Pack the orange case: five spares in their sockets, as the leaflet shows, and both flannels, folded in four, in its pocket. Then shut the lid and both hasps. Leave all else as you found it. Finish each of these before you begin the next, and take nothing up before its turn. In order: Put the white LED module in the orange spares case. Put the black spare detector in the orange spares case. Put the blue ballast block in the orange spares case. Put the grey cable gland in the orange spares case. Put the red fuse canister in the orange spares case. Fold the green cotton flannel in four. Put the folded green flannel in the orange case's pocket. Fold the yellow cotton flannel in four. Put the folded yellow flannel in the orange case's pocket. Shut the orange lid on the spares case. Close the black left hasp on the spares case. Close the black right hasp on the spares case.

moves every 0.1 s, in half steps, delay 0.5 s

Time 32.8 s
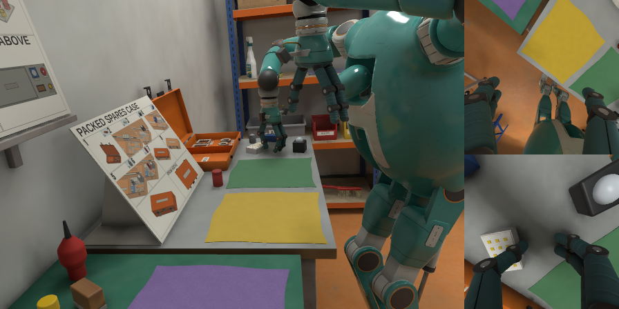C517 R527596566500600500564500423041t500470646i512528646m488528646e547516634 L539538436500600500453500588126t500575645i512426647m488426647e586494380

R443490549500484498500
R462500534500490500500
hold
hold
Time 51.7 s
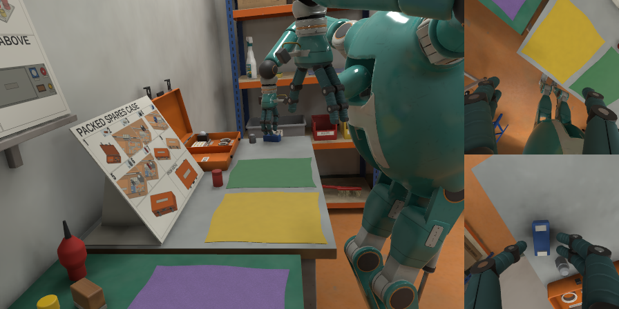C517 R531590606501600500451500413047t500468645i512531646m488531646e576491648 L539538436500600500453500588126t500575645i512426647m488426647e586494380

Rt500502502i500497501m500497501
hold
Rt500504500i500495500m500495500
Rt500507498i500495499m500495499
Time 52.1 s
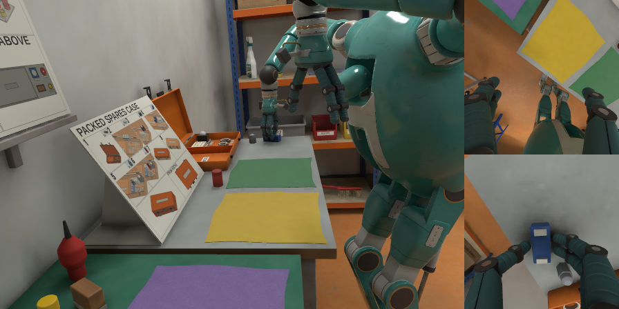C517 R531594605500600500451500413031t500476644i512524646m488524646e575493648 L539538436500600500453500588126t500575645i512426647m488426647e586494380

Rt500514495i500490497m500490497
Rt500517493i500488496m500488496
Rt500513495i500490497m500490497
Ri500489497
Rt500512496
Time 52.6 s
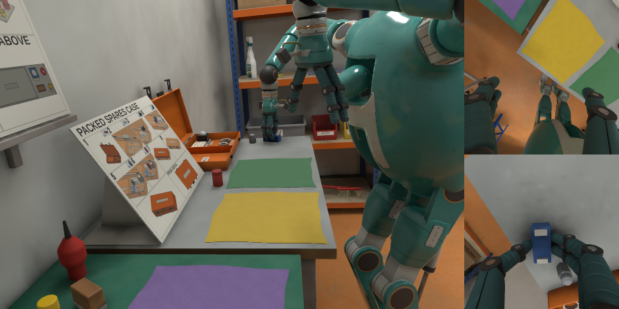C517 R531594605500600500451500413028t500477646i512522647m488522647e575493648 L539538436500600500453500588126t500575645i512426647m488426647e586494380

Ri500490497
R500494500t500511497
R500468500500496500500m500491497
R498440500502494500500
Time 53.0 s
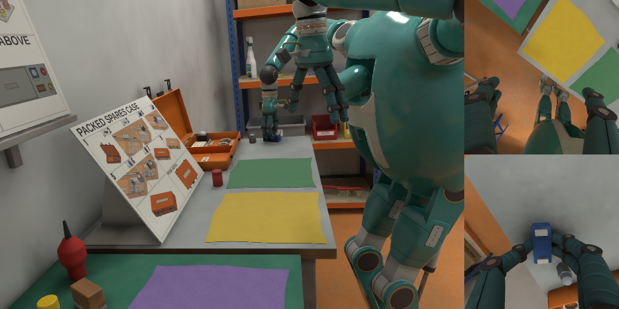C517 R531594605500600500451500413025t500479645i512521647m488521647e575493648 L539538436500600500453500588126t500575645i512426647m488426647e586494380

R492426497502490500500t500510496i500491497
R479430490500486500500t500510497i500492498m500492498
R450452481500484500500t500509497m500493498
R423478472500484500500
R406494464500484498500e420546483
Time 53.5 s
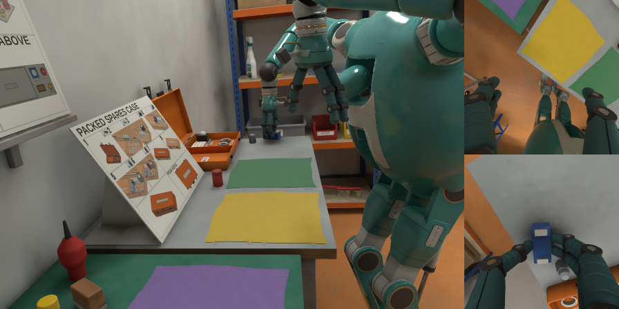C517 R530590605500600500453500412025t500479646i512521647m488521647e576492648 L539538436500600500453500588126t500575645i512426647m488426647e586494380

R399498463500484500500
R397498461500484502500
R397500461500486502500
R399508461500486500500
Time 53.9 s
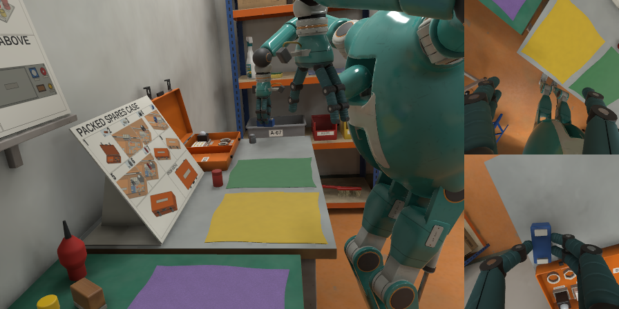C517 R523578602500600500462500407025t500479646i512521647m488521647e577489648 L539538436500600500453500588126t500575645i512426647m488426647e586494380

R406516464500484500500
R423528472500484502500
R443538478500486502500
R473528489502492502500
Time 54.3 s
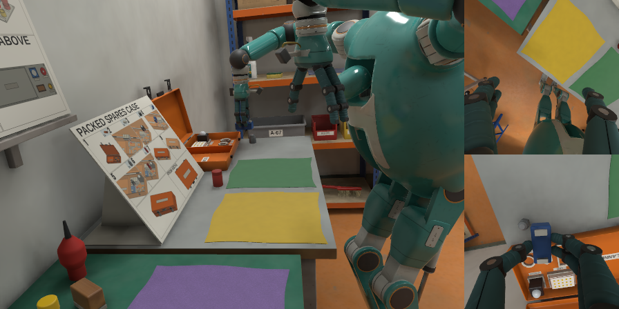C517 R501577594500600500474500404025t500479646i512521647m488521647e559499642 L539538436500600500453500588126t500575645i512426647m488426647e586494380

R492510497
hold
hold
R500516502
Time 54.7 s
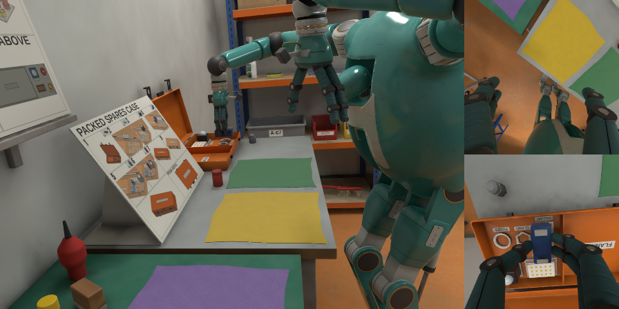C517 R482582587501600500485500401025t500479646i512521647m488521647e543508631 L538538436500600500453500588126t500575645i512426647m488426647e586494380

R498530502
R498532500
R500524500
R500522500
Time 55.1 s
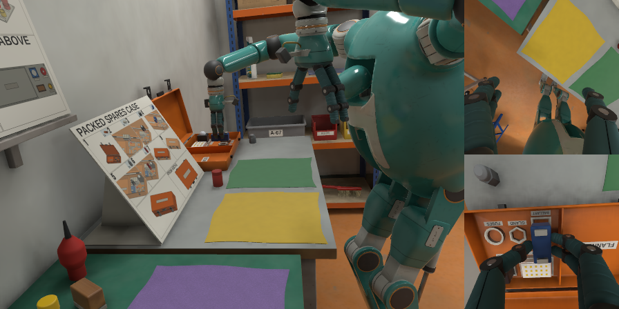C517 R480584586500600501487501401025t500479646i512521647m488521647e540511628 L539538436500600500453500588126t500575645i512426647m488426647e586494380

R500520500t500506498i500494498m500495498
R500512500t500502499i500498499m500498499
Rt500499500i500501500m500501500
Rt500498500i500502500m500502500
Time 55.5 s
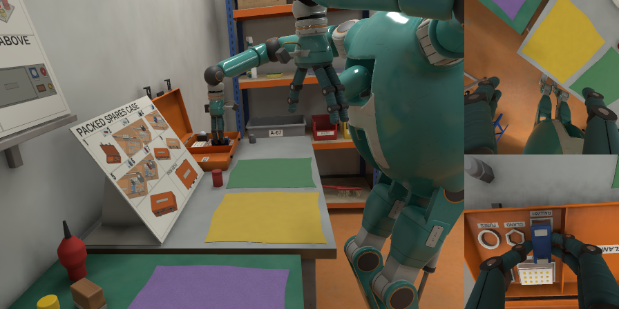C517 R480590587500600501487501401025t500479646i512521647m488521647e539514628 L539538436500600500453500588126t500575645i512426647m488426647e586494380

Rt500497500i500503500m500503500
Rt500497500i500504500m500504500
Ri500503500m500502500
hold
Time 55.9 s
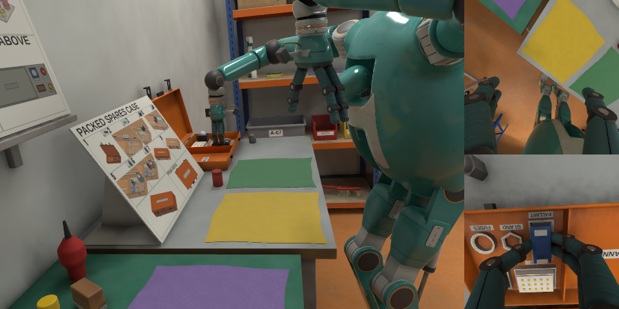C517 R480593587500600501487501401027t500478646i512522647m488522646e539516627 L539538436500600500453500588126t500575645i512426647m488426647e586494380

hold
hold
R500468500t500493500i500508500m500507500e502478502
R504438502
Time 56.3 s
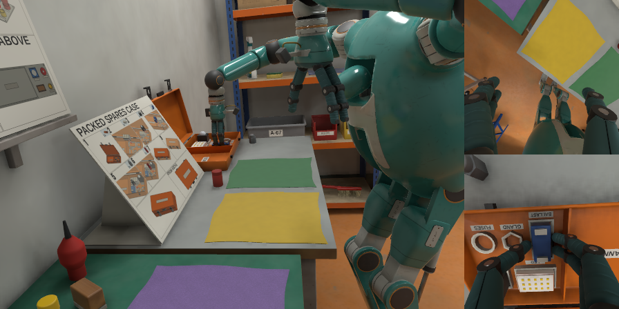C517 R480593587500600501487501401034t500474646i512525647m488525647e539516627 L539538436500600500453500588126t500575645i512426647m488426647e586494380

R517436510498498500500i500505500
R538460520500494498500
R558478534500492500500
R573494542500494500500
R582500547498494500500
R582502547498494500500
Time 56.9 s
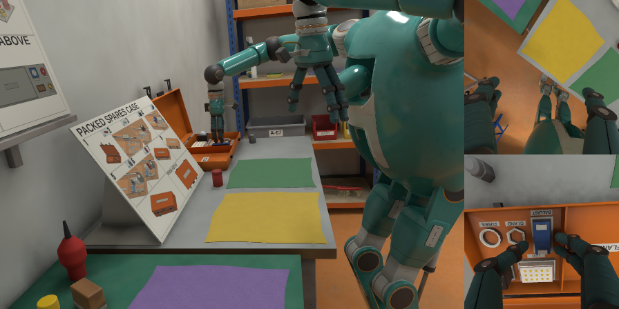C517 R480586587500600501487501401044t500469646i512531647m488530647e540511628 L538537436500600500453500588126t500575645i512426647m488426647e587494380

R582502547500494498500
R575502544500494498500
R547500527
hold
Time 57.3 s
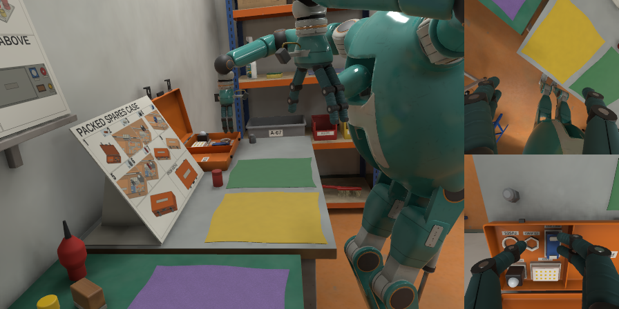C517 R491581593500600501491501400048t500467646i512532647m488532647e550505637 L539538436500600500453500588126t500575645i512426647m488426647e586494380

hold
hold
hold
R500524502
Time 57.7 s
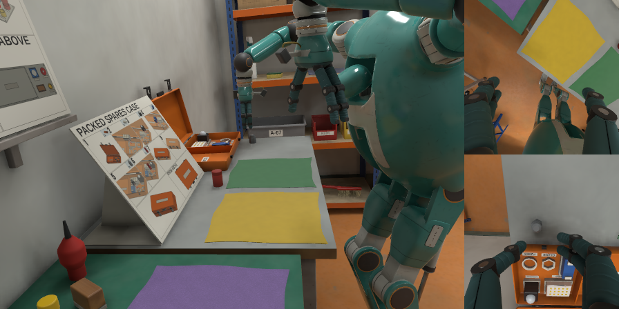C517 R509581603500600500496500400048t500467646i512532647m488532647e565497645 L539538436500600500453500588126t500575645i512426647m488426647e586494380

R500548502t500505500i500495500m500496500
R500556502m500495500
R500550500t500505500i500495500m500495500
R500540500t500504499i500497499e487514495
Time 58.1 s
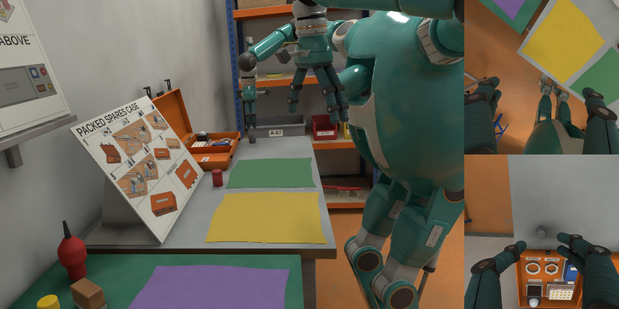C517 R511581604500600500496500400048t500467646i512532647m488532647e567496646 L538538436500600500453500588126t500575645i512426647m488426647e586494380

R500528500t500510497i500492498m500493498
R500514500t500501500i500499500m500499500
hold
hold
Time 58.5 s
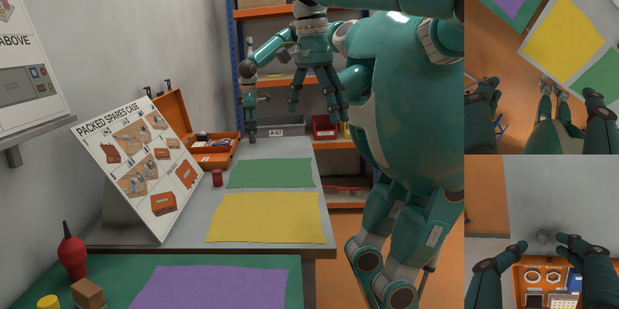C517 R511589605500600500496500400042t500470646i512529647m488530647e565500646 L539538436500600500453500588126t500575645i512426647m488426647e586494380

Rt500503500i500496500m500497500
Rt500505500i500490500m500489500
Rt500505500i500493500
Rt500505500i500495500m500495500
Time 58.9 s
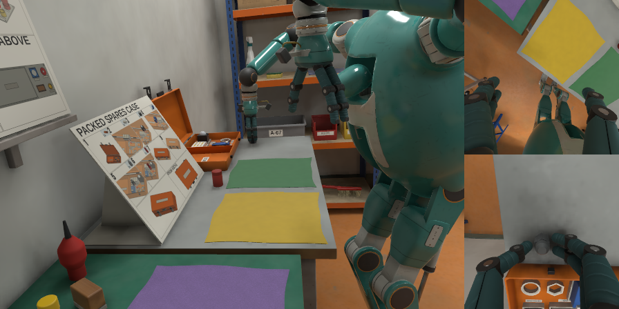C517 R511595605500600500496500400029t500477644i512523646m488524646e564502645 L539538436500600500453500588126t500575645i512426647m488426647e587494380

Rt500505500i500497500m500497500
Rt500504499i500497499m500496499
Rt500511495i500491496m500489496
Rt500518491i500486494m500484493
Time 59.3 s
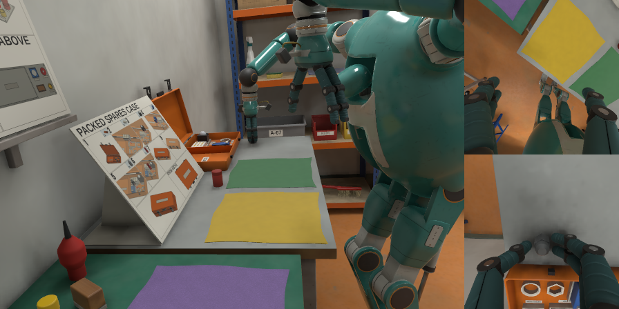C517 R511595605500600500496500400028t500477645i512522647m488522646e564502645 L539538436500600500453500588126t500575645i512426647m488426647e586494380

Rt500515493i500489496m500485494
Rt500515494i500489497m500485494
Rt500516494m500484494
Ri500489496
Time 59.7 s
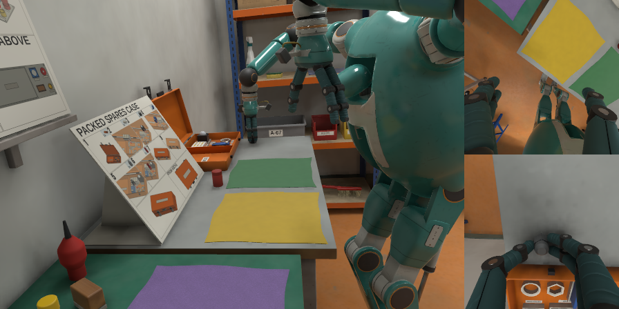C517 R511595605500600500496500400020t500480646i512517647m488517647e564502645 L539538436500600500453500588126t500575645i512426647m488426647e586494380

hold
R500496500
R500468500t500514494i500491497m500486495
R498440500
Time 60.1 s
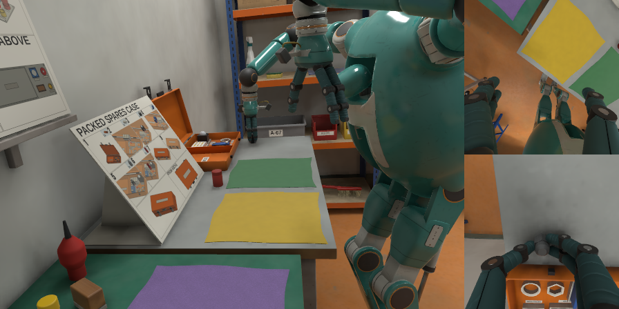C517 R511595605500600500496500400016t500482644i512514645m488516646e564502645 L539538436500600500453500588126t500575645i512426647m488426647e586494380

R490426497500504500500
R475432495502506500500t500514495
R445454490502506500500
R418480485500504498500t500513495i500492497
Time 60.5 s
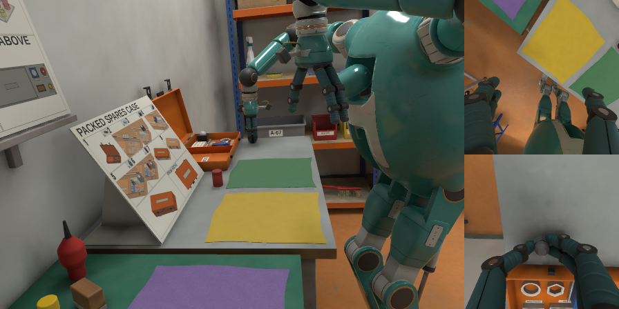C517 R511595605500600500496500400016t500482645i512514646m488516646e564502645 L539538436500600500453500588126t500575645i512426647m488426647e587494380

R404500484500504500500m500487495
R404514484500506500500
R420528485500506500500m500486495e439536458
R440538488500506502500e454528465
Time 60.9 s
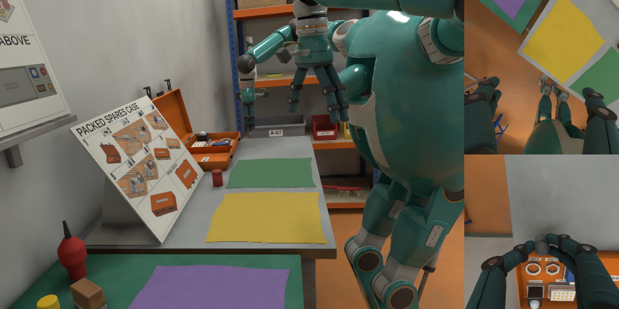C517 R508581604500600500494500400016t500482645i512514646m488516646e565497645 L539538436500600500453500588126t500575645i512426647m488426647e587494380

R469526495t500515493i500490496m500485494
R490510499t500514495i500492497m500486495
Rt500512495i500493497m500487495
hold
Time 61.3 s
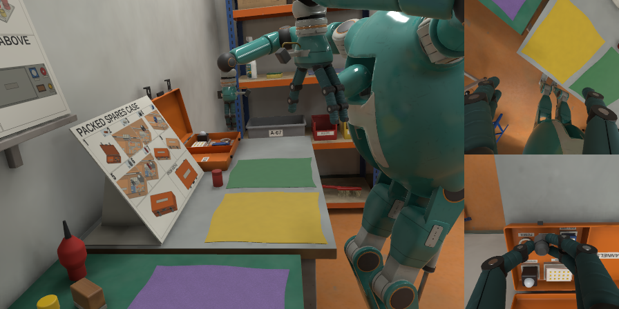C517 R489580601501600500490500400016t500482645i512514646m488516646e552505638 L539538436500600500453500588126t500575645i512426647m488426647e586494380

R502504500
R502516502500498504500
R504530502499496506500
R504530500
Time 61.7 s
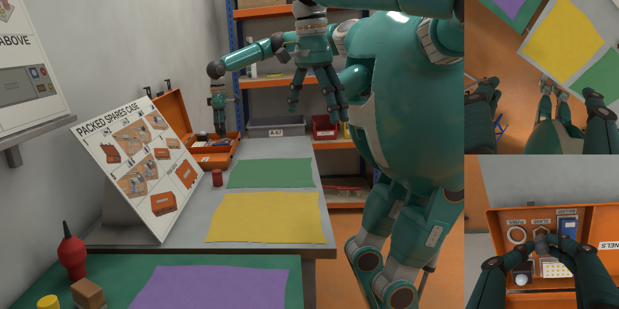C517 R481585600500600500488500401016t500482645i512514646m488516646e545509633 L539538436500600500453500588126t500575645i512426647m488426647e586494380

R500526500498500502500t500513495m500486495
R498522500
R500520500t500510496i500494498m500490496
R500512500t500503499i500498500m500496499
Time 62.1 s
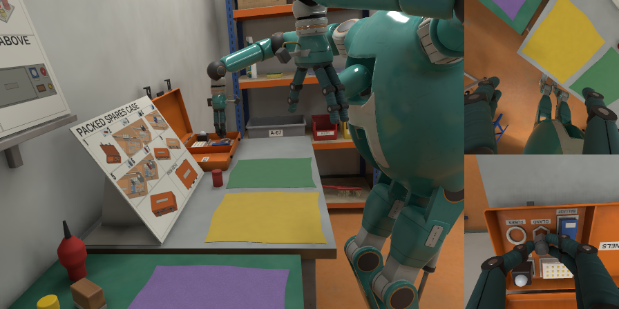C517 R481587600499600500488500401016t500482645i512514646m488516646e546509634 L539538436500600500453500588126t500575645i512426647m488426647e586494380

Rt500499500i500501500m500501500
Rt500498500i500502500m500502500
Rt500497500i500503500m500503500
Rt500497500i500503500m500503500
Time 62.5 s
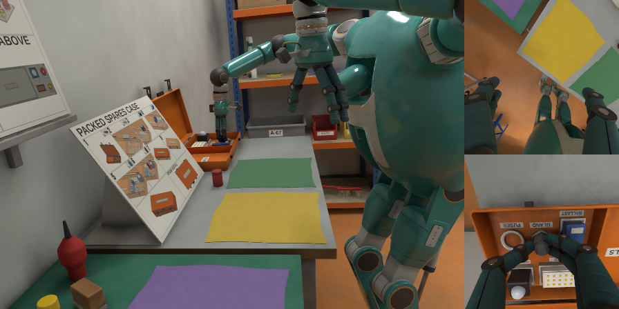C517 R482593600497600499489499401016t500482645i512514646m488516646e546512634 L539538436500600500453500588126t500575645i512426647m488426647e586494380

hold
Rt500499500i500504500m500503500
Ri500504500
hold
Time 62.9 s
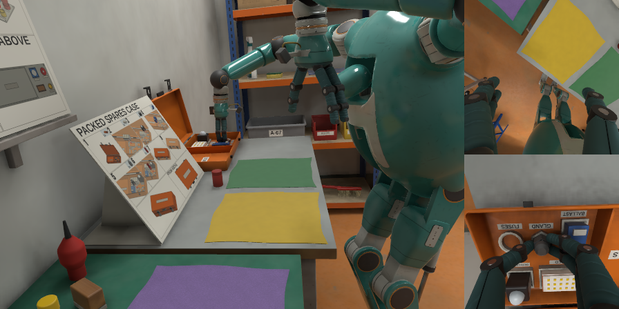C517 R482594600497600499489499401020t500480645i512515646m488518647e546513634 L539538436500600500453500588126t500575645i512426647m488426647e586494380

hold
hold
R500462500500502500500t500491501i500509501m500509500
R502428496500504500500t500487501i500513501m500513500
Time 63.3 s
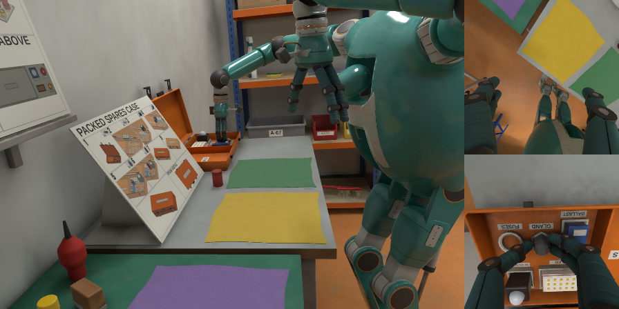C517 R482594600497600499489499401026t500477645i512519646m488521647e546513634 L539538436500600500453500588126t500575645i512426647m488426647e586494380

R501430474500512500500t500488500
R502456445500520498500i500507500
R499480418500522498500
R497494398500522498500e455508459
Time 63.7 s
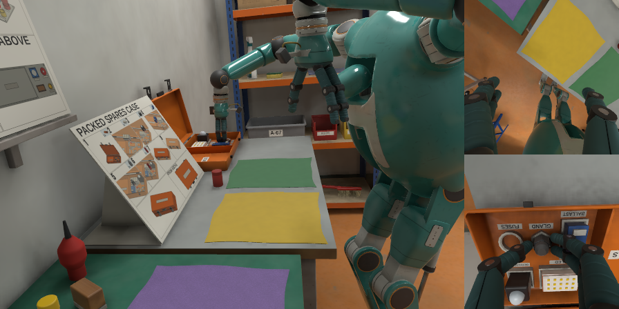C517 R482594600497600499489499401028t500477645i512522646m488522647e546513634 L539538436500600500453500588126t500575645i512426647m488426647e586494380

R498500392500524498500e450512449
R500500391500524498500e452514445
R500498389500524500500
R500502391500522498500
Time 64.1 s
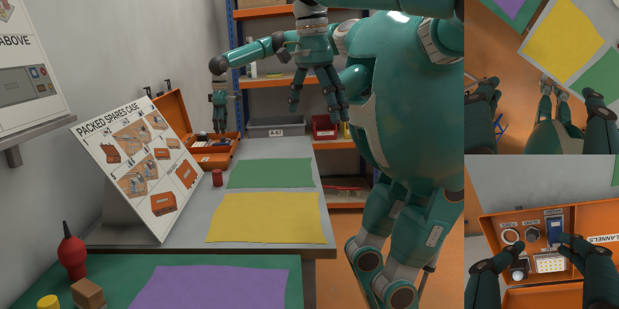C517 R482581592497600500478499402053t500464645i512534647m488534647e546508634 L539538436500600500453500588126t500575645i512426647m488426647e586494380

R498500392498522498500
R498500394498524500500
R500500391500524500500
R500500391500524500500e466506413
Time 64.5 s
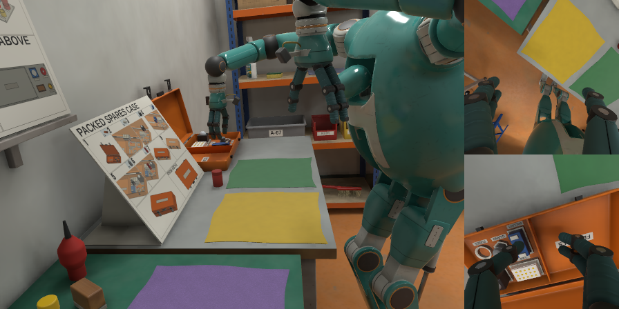C517 R482580568498600500462499408054t500464645i512535647m488535647e535510623 L539537436500600500453500588126t500575645i512426647m488426647e586494380

R500500389500524500500e472504409
R498500392500522500500e478506406
R500502391500522498500e481508401
R500500391498524498500e489504401
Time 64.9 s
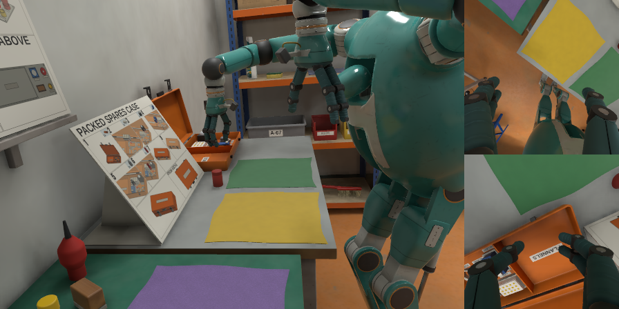C517 R481580545499600500446499416054t500464645i512535647m488535647e526514608 L539538436500600500453500588126t500575645i512426647m488426647e586494380

R500500391498524500500
R499500400500522500500
R501502437
R500498478
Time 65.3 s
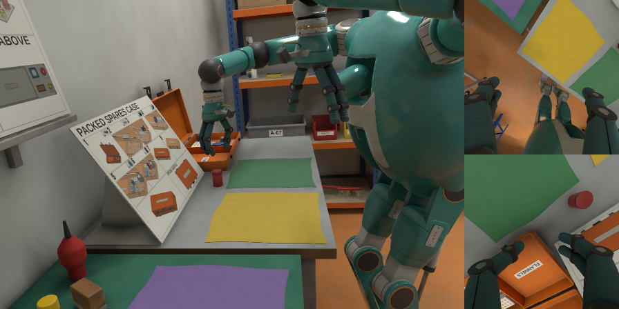C517 R481581521499600501432500426054t500464645i512535647m488535647e520516588 L539538436500600500453500588126t500575645i512426647m488426647e586494380

R498500500498500502500
hold
hold
R498524500t500504500i500495500m500496500
